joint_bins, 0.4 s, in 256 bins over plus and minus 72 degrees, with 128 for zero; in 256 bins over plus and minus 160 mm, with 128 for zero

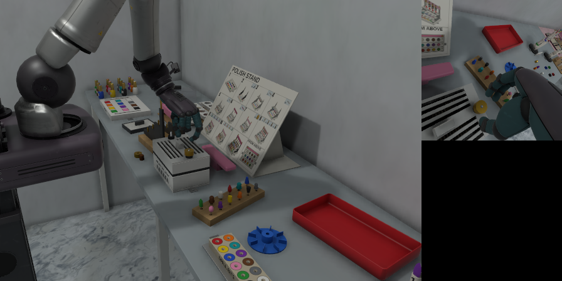R joints 11 38 46 126 99 -64 -31, 416 65 167, 0 0 -100, 54 -84 0, 34, tips 15 22 124, 24 71 125, 7 71 125, -10 40 66, -21 39 59. Torso joints 749. Base. Camera -23 -860 599, 45 80 -40, 87 -49 1

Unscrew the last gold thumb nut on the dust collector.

124 139 121 127 118 129 139 92 128 128 128 128 128 128 128 128 128 128 128 128 128 128 128 128 128 128 128
